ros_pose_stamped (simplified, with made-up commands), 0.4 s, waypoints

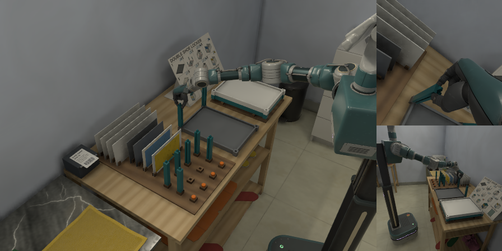R 755 -323 950, 3 0 -100, 94 -34 3, 4, tips 15 33 124, 15 61 125, 7 44 63, -10 43 57, -21 42 52. Base. Camera 373 1052 2010, 18 -74 -64, -97 -24 0
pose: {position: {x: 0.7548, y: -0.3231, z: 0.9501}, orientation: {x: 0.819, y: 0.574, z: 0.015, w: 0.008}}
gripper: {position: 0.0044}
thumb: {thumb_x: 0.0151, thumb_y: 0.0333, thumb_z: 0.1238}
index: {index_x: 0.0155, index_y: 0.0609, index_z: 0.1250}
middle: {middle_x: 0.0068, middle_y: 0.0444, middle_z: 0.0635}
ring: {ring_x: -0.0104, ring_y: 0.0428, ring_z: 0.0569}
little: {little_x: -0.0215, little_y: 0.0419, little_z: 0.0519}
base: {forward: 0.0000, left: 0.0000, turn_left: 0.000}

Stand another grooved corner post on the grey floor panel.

pose: {position: {x: 0.7514, y: -0.3231, z: 0.9304}, orientation: {x: 0.819, y: 0.574, z: 0.011, w: 0.005}}
gripper: {position: 0.0000}
thumb: {thumb_x: 0.0202, thumb_y: 0.0723, thumb_z: 0.1032}
index: {index_x: 0.0243, index_y: 0.0226, index_z: 0.1025}
middle: {middle_x: 0.0069, middle_y: 0.0454, middle_z: 0.0625}
ring: {ring_x: -0.0106, ring_y: 0.0430, ring_z: 0.0565}
little: {little_x: -0.0215, little_y: 0.0415, little_z: 0.0515}
